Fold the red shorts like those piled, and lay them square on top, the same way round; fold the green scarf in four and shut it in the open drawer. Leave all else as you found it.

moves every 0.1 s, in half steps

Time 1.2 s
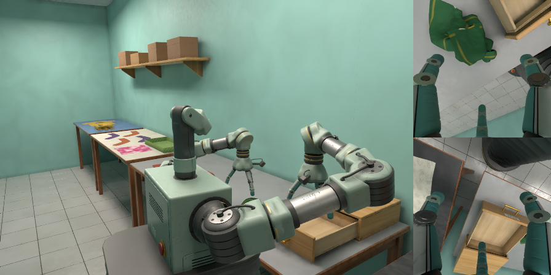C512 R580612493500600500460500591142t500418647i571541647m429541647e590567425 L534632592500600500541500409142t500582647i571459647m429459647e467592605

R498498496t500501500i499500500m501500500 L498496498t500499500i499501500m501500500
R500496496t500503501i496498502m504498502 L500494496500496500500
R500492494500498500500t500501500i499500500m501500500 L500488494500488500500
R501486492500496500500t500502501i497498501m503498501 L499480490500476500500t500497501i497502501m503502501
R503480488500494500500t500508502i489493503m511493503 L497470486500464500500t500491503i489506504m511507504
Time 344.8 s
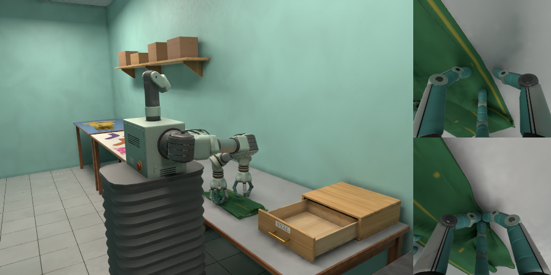C512 R507673642500600500412500548000t500491643i507503642m493503642e537581587 L543672663499600500585501552047t500532647i528485647m472485646e479590679

hold
L500504500
Lm499502501
hold
L502504502
L504506504i501502500
L508506505502500498500m499501500
L509506507i500501500
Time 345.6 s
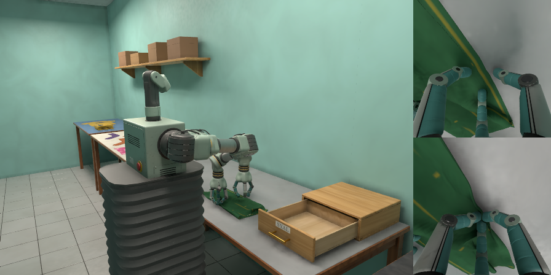C512 R507673642500600500412500548000t500491643i507503642m493503642e537581587 L544672664499600500586501552047t500532647i528485647m473484647e479590678

L511506509
L511508509
L511508509502498498500m499503501
L509508507
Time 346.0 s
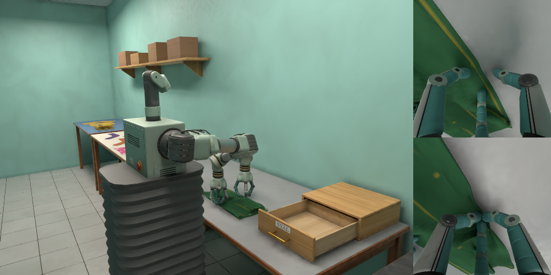C512 R507673642500600500412500548000t500491643i507503642m493503642e537581587 L545672665499600500585501552048t500532647i527483646m473483646e480590677

L507508508
L504508506502500498500i501503501m498505501
hold
hold
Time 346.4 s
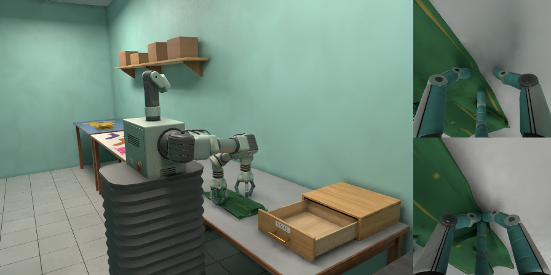C512 R507673642500600500412500548000t500491643i507503642m493503642e537581587 L546672666500600500585500552048t500532647i527483647m473483647e481590676

Li501504501m498506500
hold
hold
Li502505500
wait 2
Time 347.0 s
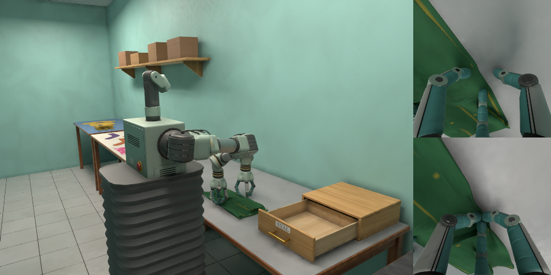C512 R507673642500600500412500548000t500491643i507503642m493503642e537581587 L546672666500600500585500553047t500532647i527484647m472486647e481590676

Li502505501m499502501
hold
Lt500498500i499504500m502501500
Lt500495499i495504499m506503499
L498510500t500497500i497502500m504501500
L496510498t500495499i493505498m508504498
L494510498t500487495i483511493m517510493
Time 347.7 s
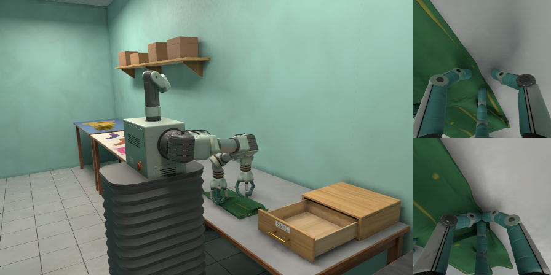C512 R507673642500600500412500548000t500491643i507503642m493503642e537581587 L547672666500600500585500553040t500528646i525484646m476486646e481590676

L492510497t500499500i499502500m501501500
Lt500492497i490507496m510506496
L494502496t500504503i507497504m496498504
L492504497t500498500i499502501m501501501
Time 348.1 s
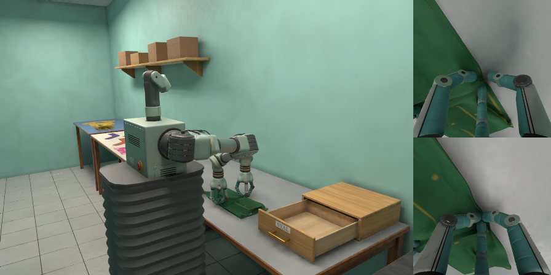C512 R507673642500600500412500548000t500491643i507503642m493503642e537581587 L546673665500600500585500552023t500521645i517490643m485491643e480590677

L492504497t500490496i487508494m513507494
L492506497t500498501i501500503m499499503
L492506497i506496504m498498504
Lt500503504m496497505
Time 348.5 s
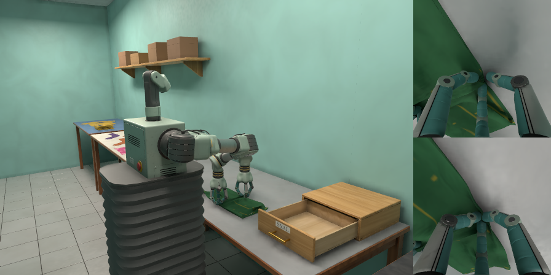C512 R507673642500600500412500548000t500491643i507503642m493503642e537581587 L545673665501600500585499552017t500518645i515491644m488493644e479590677

L492506497t500499502m499499503
L492508497t500497501m500500503
L490510495t500495500i506497502m501500502
L488510495500500500500t500496498i498501500m502501499
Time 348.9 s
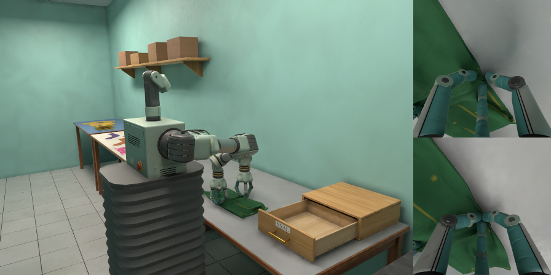C512 R507673642500600500412500548000t500491643i507503642m493503642e537581587 L545673665501600501585499552015t500515647i518491645m490495645e479590678

Lt500486493i484509493m514507491
L488510497t500482490i478511488m520510486
Lt500475483i470516478m528515476
L492508495t500474481i470517475m530517472
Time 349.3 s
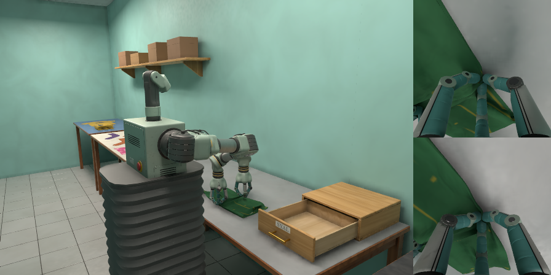C512 R507673642500600500412500548000t500491643i507503642m493503642e537581587 L544673665501600501585499552003t500510644i511493642m495497642e478590679

Lm529517473
hold
Lt500476483
hold
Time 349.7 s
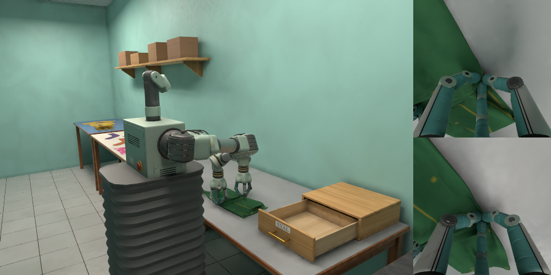C512 R507673642500600500412500548000t500491643i507503642m493503642e537581587 L544674664501600500585499552002t500509643i512494642m496497642e478590679

hold
hold
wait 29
R500494498 L494502498
R500488498 L494496498
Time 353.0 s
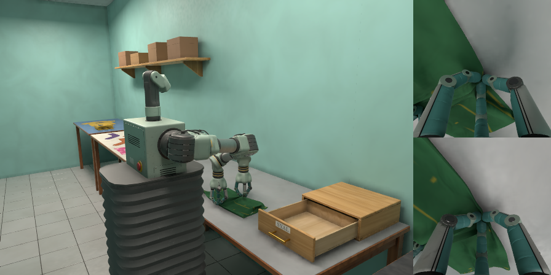C512 R507673642500600500412500548000t500491643i507503642m493503642e537581587 L544673664501600501585499552002t500509643i513496642m497496642e478590679

R500480498 L492488497500502502500
R500474498 L492478497
R500468498 L494468494
R498464498 L496460494
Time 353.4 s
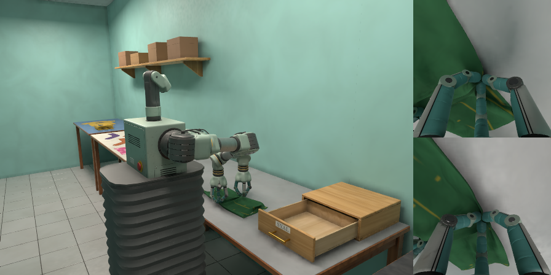C512 R507670642500600500412500548000t500491643i507503642m493503642e538578587 L543671664500600500586499552002t500509643i513496642m497496642e478589680

R498460496 L496456496
R498456496 L498454496
R500454496e504462500 L498450496
R500450498e502462502 L498448496500500502500
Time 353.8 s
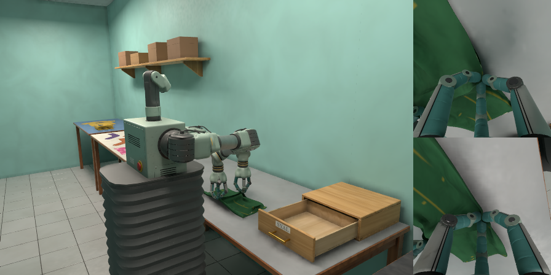C512 R507664642500600500412500548000t500491643i507503642m493503642e538574587 L543665664500600501586499552002t500509643i513496642m497496642e477585682

R500448498 L498446496
R498444498 L498442498
R500440496 L498438496
R500438496 L498436498
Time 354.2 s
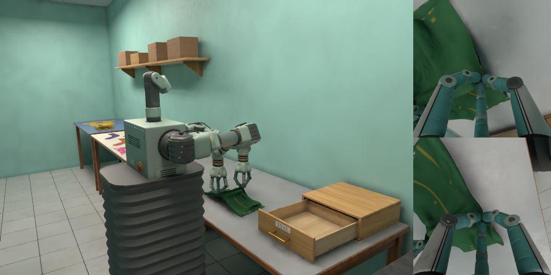C512 R507656642500600500412500548000t500491643i507503642m493503642e539567586 L543657664500600501586500552002t500509643i513496642m497496642e477579683

R500436496 L498434496
R498434496 L498432496
R498430498 L498430496
R498426498 L498428496
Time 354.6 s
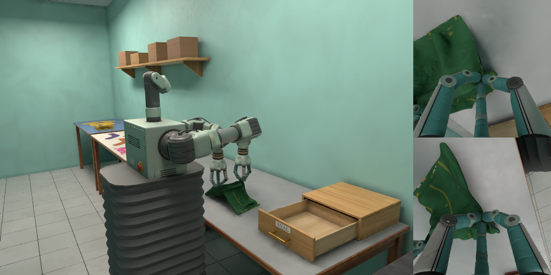C512 R507646642500600500412500548000t500491643i507503642m493503642e540560585 L542647664500600500586500552002t500509643i513496642m497496642e477573684

R500424498 L498424498
R500422498 L498422496
R500418496 L498418496
R500416496 L500416496
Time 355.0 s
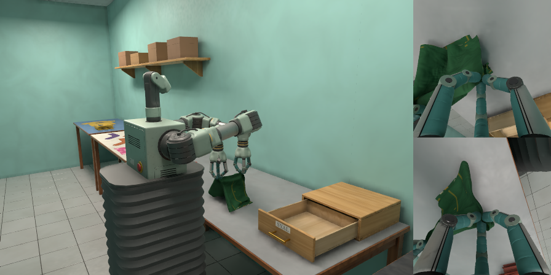C512 R507635642500600500412500548000t500491643i507503642m493503642e540553584 L542636663500600501586500552002t500509643i513496642m497496642e476566685

R498412496 L500412496
R498410498 L500410496
R498406498 L500406496
R500406496 L498406496
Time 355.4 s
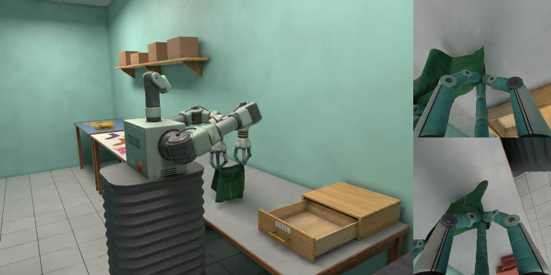C512 R507621642500600500412500548000t500491643i507503642m493503642e539544582 L543622663500600501586500552002t500509643i513496642m497496642e476557685

R498416496 L498416496
R498430496 L498432498
R498454496 L498456496
hold
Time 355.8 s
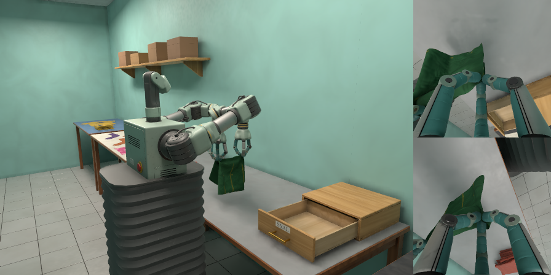C512 R507611642500600500412500548000t500491643i507503642m493503642e537537580 L542612663500600501586500552002t500509643i513496642m497496642e475550684

R500488498
L500494498
hold
hold
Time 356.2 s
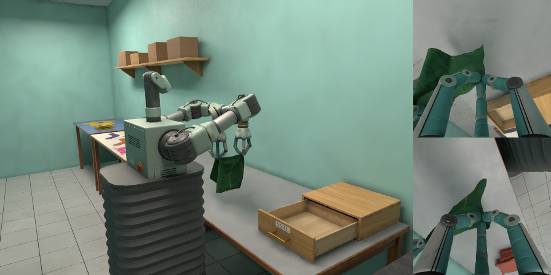C512 R507609642500600500412500548000t500491643i507503642m493503642e537536579 L543610663499600500586500552002t500509643i513496642m497496642e475549683

hold
hold
hold
hold
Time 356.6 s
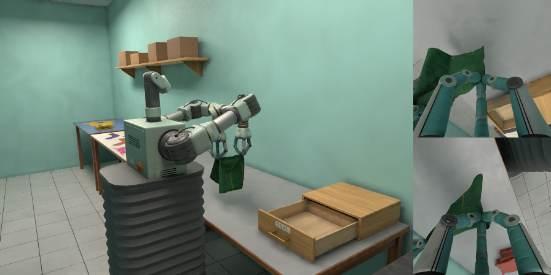C512 R507609642500600500412500548000t500491643i507503642m493503642e537536579 L543610663500600500586500552002t500509643i513496642m497496642e475549683

hold
hold
hold
hold
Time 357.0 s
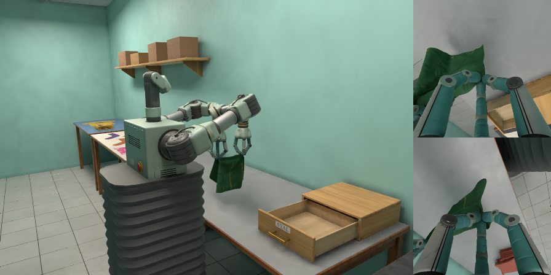C512 R507609642500600500412500548000t500491643i507503642m493503642e537536579 L543610663500600501586500552002t500509643i513496642m497496642e475549683

hold
hold
hold
hold
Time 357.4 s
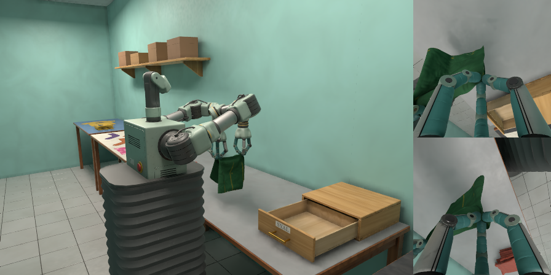C512 R507609642500600500412500548000t500491643i507503642m493503642e537536579 L543610663500600501586500552002t500509643i513496642m497496642e475549683

hold
hold
hold
hold
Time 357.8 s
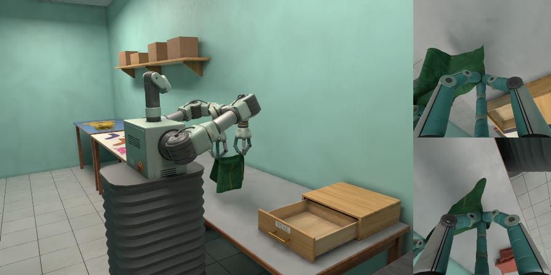C512 R507609642500600500412500548000t500491643i507503642m493503642e537536579 L543610663500600500586500552002t500509643i513496642m497496642e475549683

hold
hold
hold
hold
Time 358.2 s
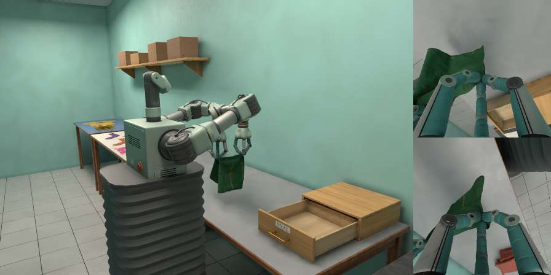C512 R507609642500600500412500548000t500491643i507503642m493503642e537536579 L543610663500600500586500552002t500509643i513496642m497496642e475549683

hold
hold
hold
hold
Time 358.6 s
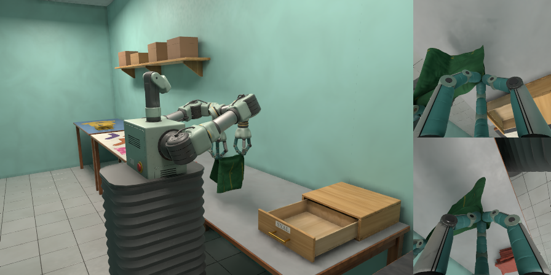C512 R507609642500600500412500548000t500491643i507503642m493503642e537536579 L543610663500600500586500552002t500509643i513496642m497496642e475549683

hold
hold
hold
hold
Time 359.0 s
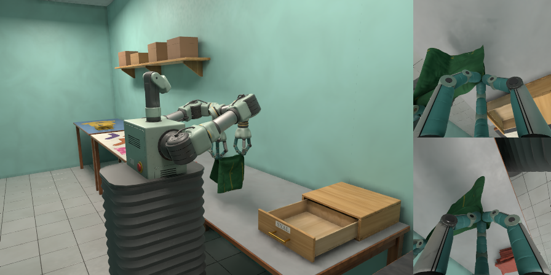C512 R507609642500600500412500548000t500491643i507503642m493503642e537536579 L543610663500600500586500552002t500509643i513496642m497496642e475549683

hold
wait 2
R503496490500496502500 L496494498502494500500
R507492483502488504500 L494490498502488502500
R514488473504480506500 L492484499504480504500
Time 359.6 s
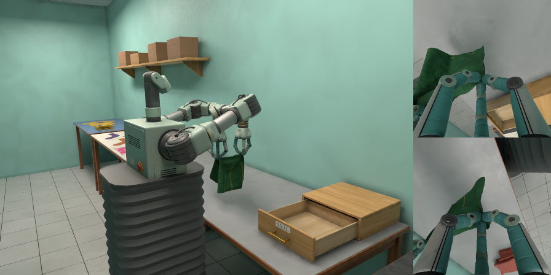C512 R508609641500600500411499546000t500491643i507503642m493503642e538536579 L542610664499600501584500554002t500509643i513496642m497496642e475549683

R517484467507472508500 L492480499506474506500
R523482460509468507500 L490478497509468507500
R525482460509466509500 L490478497509466509500
R525482460509466509500 L488480497509464509500
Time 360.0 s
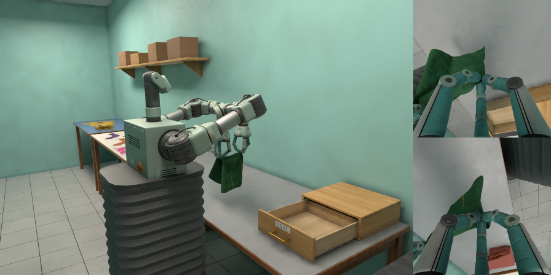C512 R511607636495600504405494532000t500491643i507503642m493503642e543536571 L541607664496600504575501566002t500509643i513496642m498496642e476546682

R523482460507464510500 L486480497509464509500
R523482462507464510500t500524483 L486480495509464507500
R523484462509464509500 L486482495509464507500
R523486464509464509500 L485484493507464508500
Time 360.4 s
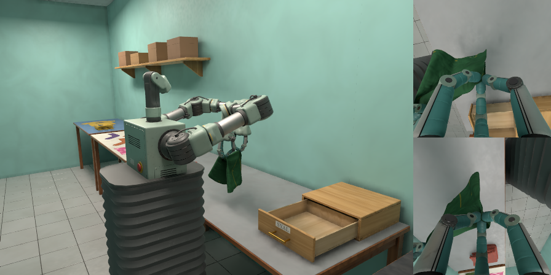C512 R515604631489599506402488513000t500491643i507503642m494503642e547536562 L539604664490599507561501579002t500508643i513496642m498496642e477544679

R523486464509464509500 L485484491507464510500
R523488466507466510500 L485484491507464512500
R525488466505466512500 L485486489505466514500
R526488468505466514500 L483488489505466514500
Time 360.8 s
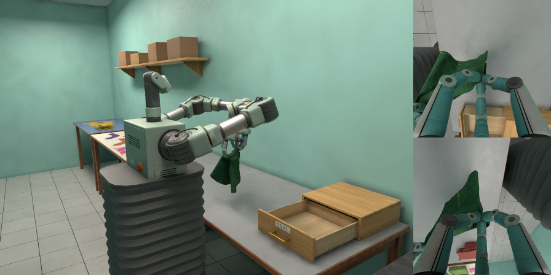C512 R518603626483598508402483494000t500491643i507503642m494503642e551538555 L537602663483598508545501589002t500508643i513496642m498496642e479542677

R528488470503466514500 L483490487503466514500
R526490472503466516500 L481490485503466514500
R528490472503466516500 L479490484503466516500
R528492474503466516500 L477490486503466516500
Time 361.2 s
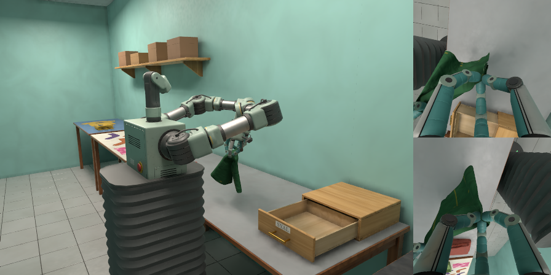C512 R522601621473596506406475476000t500491643i508503642m494503642e554540549 L534601661475597506528502596002t500508643i513496642m498496642e480541674

R528490474503466514500 L477490484503466516500t500476483i468514476
R528492476503466514500 L477492484503466514500
R526492476503464514500 L477492482503466514500
R526494478503464514500 L475494484503466516500
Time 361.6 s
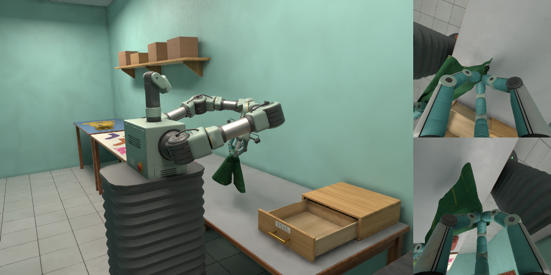C512 R527600617465594502414469459000t500491643i508502642m494503641e555542546 L531600658466594502510502599001t500508643i513496642m498496642e482541673

R527494480503466516500 L475494484503466516500
R525494482501466516500 L477494484501466516500
R525494482499466516500 L477494482499466516500
R525494484497466516500 L476494480497466516500
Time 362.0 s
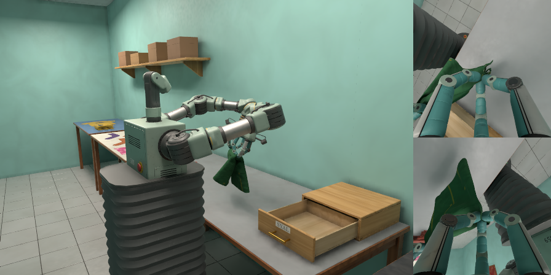C512 R531599614458591496426463444000t500490643i508502642m494503641e555543546 L528599656459591496492501600001t500508643i514496642m499496642e482541672

R523494486497466516500 L476496480495466516500
R523494488495466516500 L476496478495466516500
R523496488495466516500 L478496476495466516500
R523496490495466514500 L478496474495466516500
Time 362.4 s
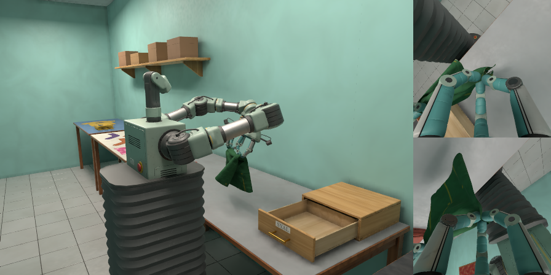C512 R535599612452586486441455433000t500490643i508502642m494503641e554543551 L525599652452587486474501597001t500507642i514496642m499495642e482543673

R525498490495466514500 L478496474495466516500
R523496490495466514500 L478496472493466517500
R523496490495466514500 L476498472493468517500i467515475
R517496493495472514500 L478498476495472514500
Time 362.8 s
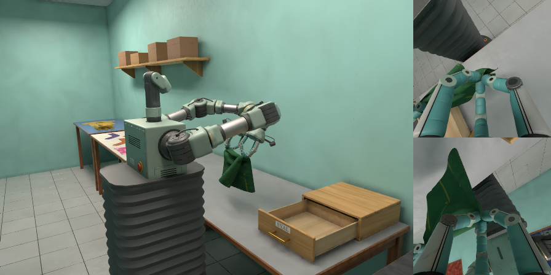C512 R539599610448582474457449425000t500490643i508502642m495503641e552542557 L522599648449582475457501590001t500507642i514496642m499495642e482546675

R514498495497476510500 L482498479497478510500
L487498485498484506500
L491498491498492504500
R500498496
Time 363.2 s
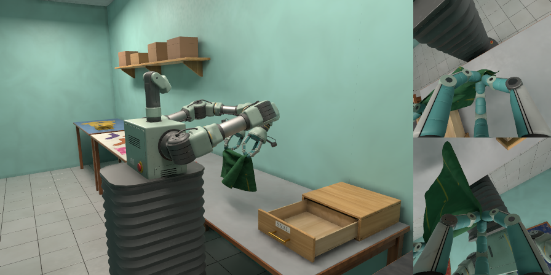C512 R541599610447579468467446422000t500490643i508502642m495502641e550542562 L520598646448579468448500586001t500507642i514496642m499495642e481549677

hold
hold
R496498498500500502500
R496498498
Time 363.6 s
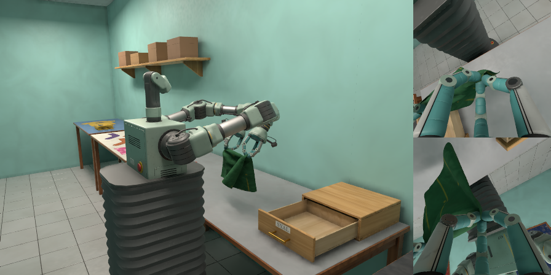C512 R542599610448579468468446422000t500490643i508502642m495502641e549542562 L520598645447579468448500585001t500507642i514496642m499495642e481549677

hold
R496498498500500500500
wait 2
L494500496
R494498496
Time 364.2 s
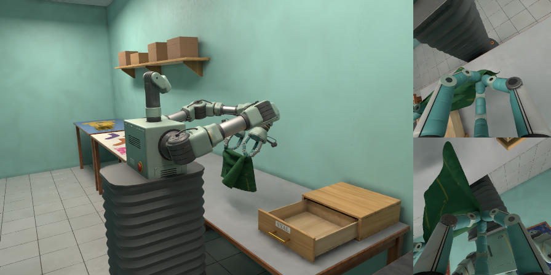C512 R542599610447578468468446422000t500490643i508502642m495502641e549542562 L520598645447579468448500585001t500507642i514496642m499495642e481549677

L494500496
hold
hold
R496498498
hold
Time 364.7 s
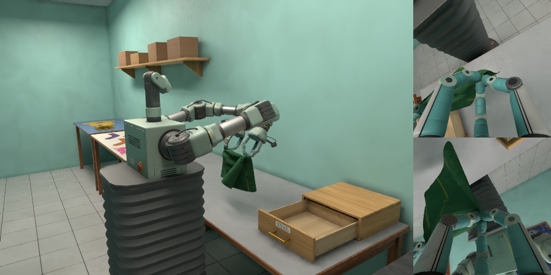C512 R541599610447578468468446422000t500490643i508502642m495502641e550542562 L520599645447579468448500585001t500507642i514496642m499495642e481549677

B500495500
B500486500
B500475500
L503496488502500500500 B499466500
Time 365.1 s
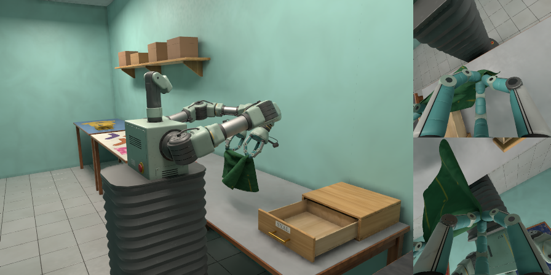C512 R544599605447578467468446422000t500490643i508502642m495502641e552542558 L522599641448579467448501585001t500507642i514496642m499495642e483549673

B499458499
B499450499
L496498494 B500444500
B499439500
